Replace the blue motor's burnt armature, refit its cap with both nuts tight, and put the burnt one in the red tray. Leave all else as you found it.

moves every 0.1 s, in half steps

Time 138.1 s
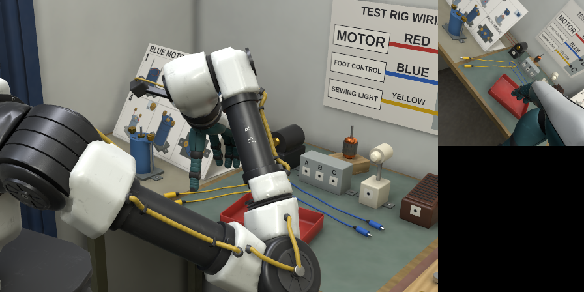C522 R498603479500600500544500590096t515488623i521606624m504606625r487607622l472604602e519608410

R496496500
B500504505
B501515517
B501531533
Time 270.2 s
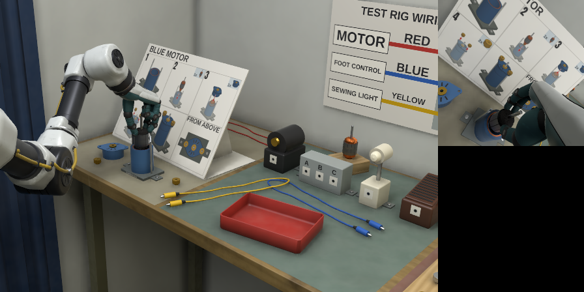C522 R456623586501600501570498572025t515528624i524568625m506568625r490543556l478542551e417612500

R498530497
R496524498
R497514499
R496508498t502515496i498492498m500492497
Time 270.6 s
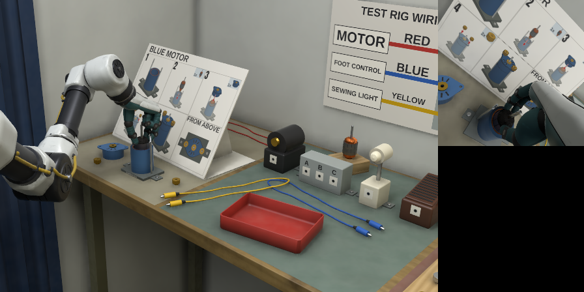C522 R456628586501600501570498571025t515527624i524567626m506568625r490543556l478542551e417614498

Rt500501500i500499500m500499500
Rt500498500i500502500m500502500
Rt500496500i500504500m500505500
Rt500490500i500510500m500511500r500499502l500499501
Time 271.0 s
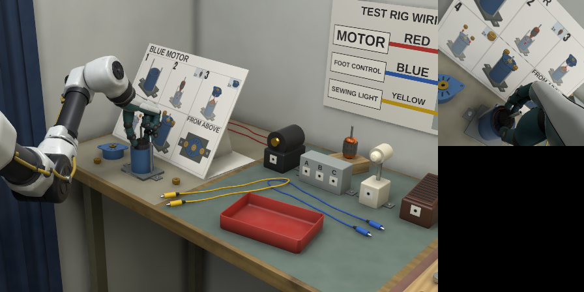C522 R455629586501600501570498571030t514524624i524570626m506570625r490543556l478542551e417614498

Rt501487500i500512500m500511500r500497503l500500503
Rt500491500i500508500m500507500r500498506l500499503
Rt500496500i499502500m500502500r500499504l501498506
Rr500500503
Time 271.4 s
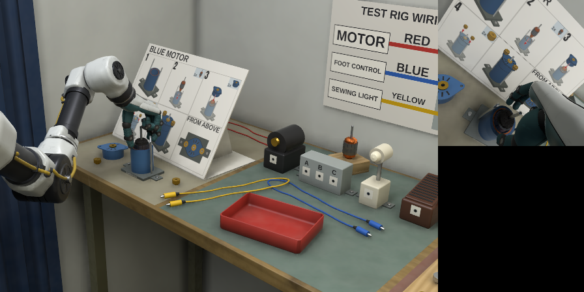C522 R455629586501600501570498571051t515513624i524580626m506580626r490540561l478541555e417614498

Rt500501500r500500502l500500503
Rr500500502l500500502
Rr500500502
Rr500500502
Rr500500502
R497496499r500500502l501499501
hold
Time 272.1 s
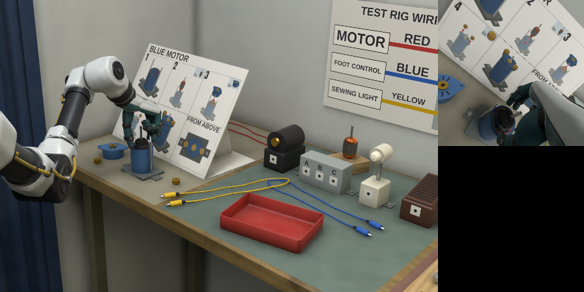C522 R455629586501600501570498571050t515514625i523579626m506580626r490540566l479539559e417614498

R497500499
R499504498
R498506497
R498504497
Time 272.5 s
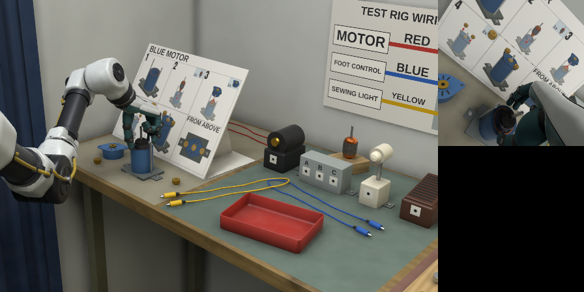C522 R456630586501600501570498571050t515514625i523579626m506580626r490540566l479539560e417615497

hold
hold
R497496499t500505500i500495500m500495500
hold
Rt500505500i500494500m500495500
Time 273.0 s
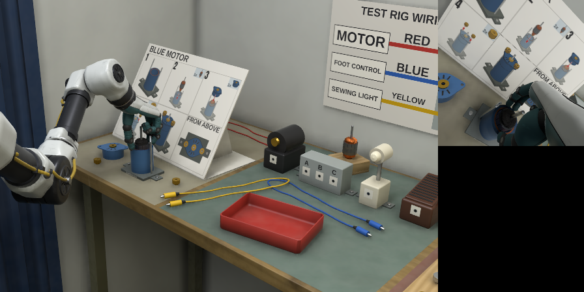C522 R455630586501600501570498571046t515516625i523577626m506577626r490540566l479539560e417615497

Rt500504500i500493500m500495500
Rt500504500i500493500m500495500
Rt500504500i500493500m500495500
Rt500500499i500498500m500495500
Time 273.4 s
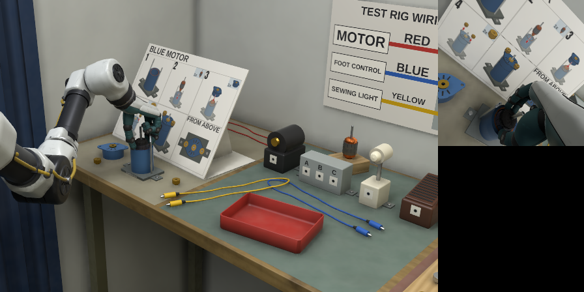C522 R455630586501600501570498571034t515520625i524569626m506570626r490540566l479539560e417615497

Ri500499499m500495500
Rt501507499i500493498m500497499
Rt502519496i499488497m500493497r500501498l500501498
Rt502525494i498485496m500490495r500500497l501500497
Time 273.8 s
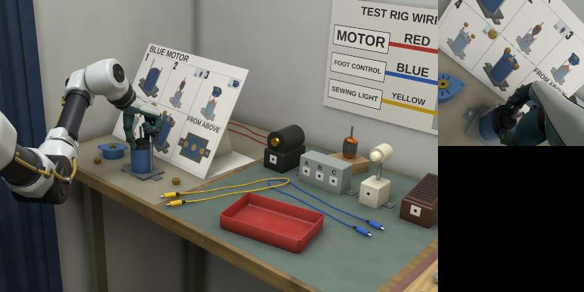C522 R456630586501600501570498571031t515522624i524568626m506568625r490540565l479539559e417615497

hold
Rr500500497l501500497
Rr500500497
Rm500491497l500500497
